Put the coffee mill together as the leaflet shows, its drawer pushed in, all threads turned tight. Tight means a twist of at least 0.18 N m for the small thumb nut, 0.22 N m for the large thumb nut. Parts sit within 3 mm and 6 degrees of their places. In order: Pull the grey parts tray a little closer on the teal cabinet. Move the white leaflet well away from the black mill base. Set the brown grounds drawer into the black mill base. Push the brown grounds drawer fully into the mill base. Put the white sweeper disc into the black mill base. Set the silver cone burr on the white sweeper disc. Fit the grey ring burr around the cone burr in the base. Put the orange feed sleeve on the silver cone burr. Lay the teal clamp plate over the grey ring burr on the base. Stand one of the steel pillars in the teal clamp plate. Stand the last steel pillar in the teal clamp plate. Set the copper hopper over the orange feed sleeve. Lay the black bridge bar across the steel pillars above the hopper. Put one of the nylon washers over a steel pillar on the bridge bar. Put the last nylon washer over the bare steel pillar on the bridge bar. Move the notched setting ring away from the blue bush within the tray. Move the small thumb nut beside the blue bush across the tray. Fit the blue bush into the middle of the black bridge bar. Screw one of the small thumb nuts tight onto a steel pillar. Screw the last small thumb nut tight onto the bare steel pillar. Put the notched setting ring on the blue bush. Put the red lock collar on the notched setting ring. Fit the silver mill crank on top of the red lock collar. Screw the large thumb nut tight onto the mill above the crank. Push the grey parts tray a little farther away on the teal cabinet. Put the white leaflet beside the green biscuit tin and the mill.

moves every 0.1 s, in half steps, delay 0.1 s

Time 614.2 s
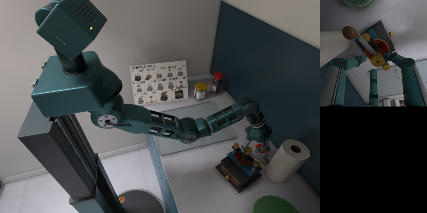C543 R604692380500600499414500552044t500472652i531518654m476514652e528657379

R487500518i487492496
R468500505i487493496
R476500489i495497498
R491500478i504502501
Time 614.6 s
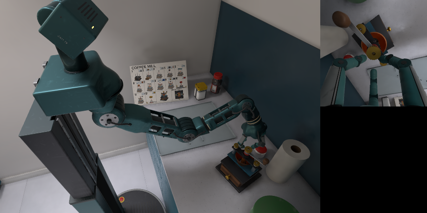C543 R600692385500600500414500552036t500472652i519511650m476514652e525660381

R495500470i507504502
R489500466
R481500469
R475500475t500505499
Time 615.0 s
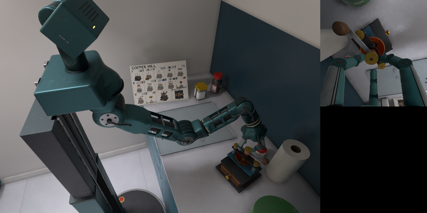C543 R600692380501600500414501551042t500467653i523514652m476514652e525662378

R472500487t500506499
R476500493t500506498
R495500482t500506498
R515502471t500505498
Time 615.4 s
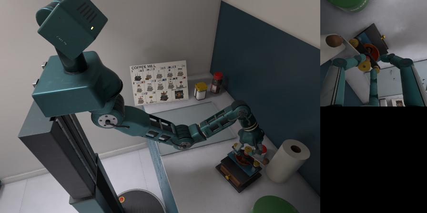C543 R595692376501600500415501552041t500470653i525514652m476514652e522665376

R521500481t500501500i500500501
R520500501t500498501
R526500507t500497501
R534500505
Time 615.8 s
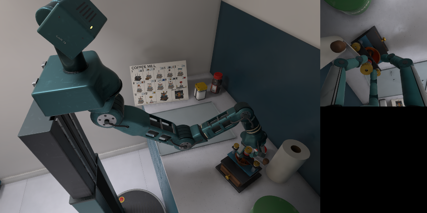C543 R597692373499600500414499551041t500474652i525514653m473516653e524663375

R538502499
R536500491m507496499
R525500481m508495498
R517498481m509495498
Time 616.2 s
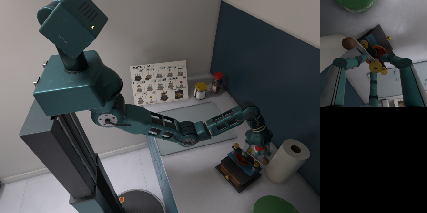C543 R604692374500600500414500551044t500472652i525514653m470517654e527658375

R518498503m510494497
R519498525
R505500528
R489500518m498501501
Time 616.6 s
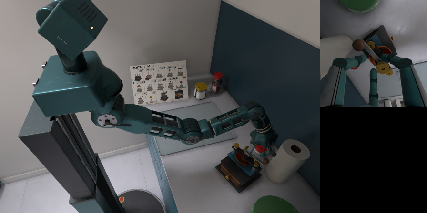C543 R608692375500600500414500552038t500471652i525514653m479512651e530653376

R481502519m496502501
R479500525i498499499
R483500533m497502501
R489500536
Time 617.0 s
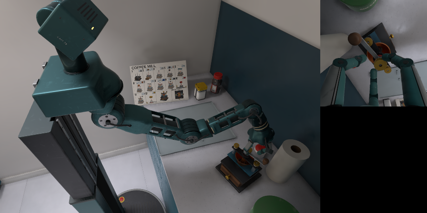C543 R605692377500600500414500552042t500471652i528516654m477514652e528656378

R499500536i494496498
Ri492495497
R497500486i491495497
R486500454500496500500i491495497
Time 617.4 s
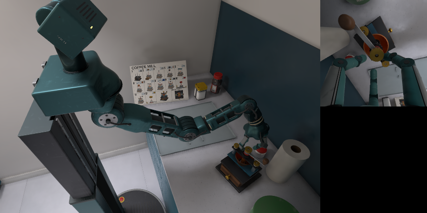C543 R603692384500600500414500552044t500471652i529517653m475514653e528656381

R489498458500476500500i492495498
R495500480500454500500
R500500496500444500500i501500501
R500500502500446500500i504502501
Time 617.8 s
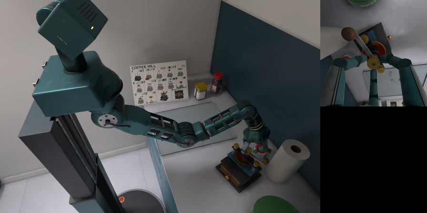C543 R601692377500600500407500536037t500471652i521512651m475514653e525661376

R500500504500466498500
Ri503502501
hold
hold
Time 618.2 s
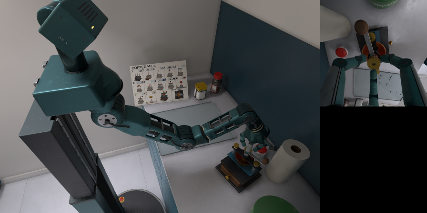C543 R601692378501600499401501510040t500471652i524514652m475514653e524663373

Rt500505500i496498500m505497500
R500500500500502502500
Rt500505500i496498500m505497500
R500500500500502500500t500505500i496498500
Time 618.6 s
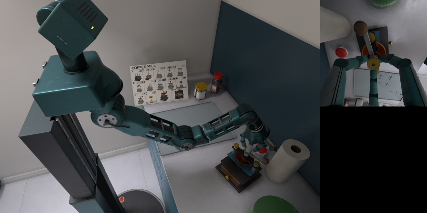C543 R601692377500600500401500511034t500475652i522513652m478513653e524663373

Rt500502500i496498500m501500499
R500500500500502500500t500499500i496497500
Rt500509496i489494495m514492494
R500500500500508500500t500518492i480489489m523486488
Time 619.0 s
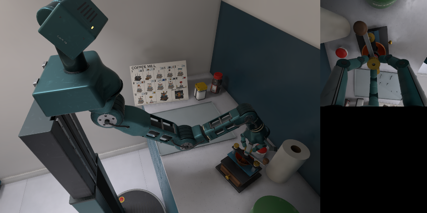C543 R601692377500600500401500513031t500476653i520511653m478513653e524663373

R500500500500546500500t500520491i479488487m525485486
R500500500500586500500t500520490i478487486m525485485
R500500500500602500500t500518492i479488488m523486487
R500498500500604500500t500519491i478487487m525485486
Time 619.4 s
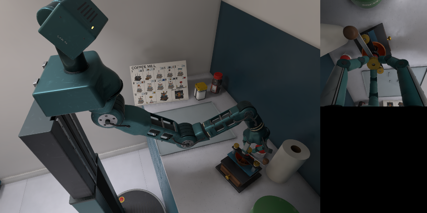C543 R601692377500600500411500545027t500478652i518511652m480511652e526661376

R500498502498606500500t500518492i479488488m523486487
R502498500498600500500t500519491i478487487m525485486
R502498500498562500500t500521489i475486484m528483483
R502498500500522500500t500524487i472484481m530482480
